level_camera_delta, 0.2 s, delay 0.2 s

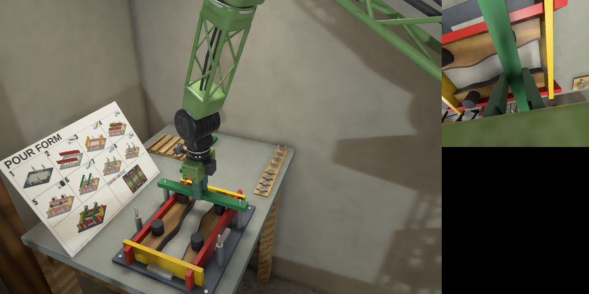R -61 576 691, 0 100 0, 40 0 91, 27. Base. Camera 663, 0 51 86, 100 0 0

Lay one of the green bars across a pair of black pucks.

R500505500500500500473 B500500500
